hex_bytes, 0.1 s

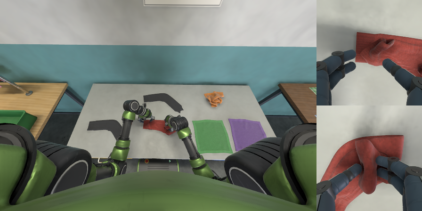R 87 819 276, 0 100 0, 58 0 -81, 24, tips 0 -21 145, 12 19 146, -12 20 146. L -90 769 310, 0 100 0, 100 0 -1, 45, tips 0 31 145, 12 -30 147, -12 -30 147. Base. Head 0 60. Camera 1651, 0 87 50, 100 0 0

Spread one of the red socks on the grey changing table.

7FF80D7FC800800800B9580081F8098007F080B8007E880B800800800800800800A62800800800800800800800800800800800800800800
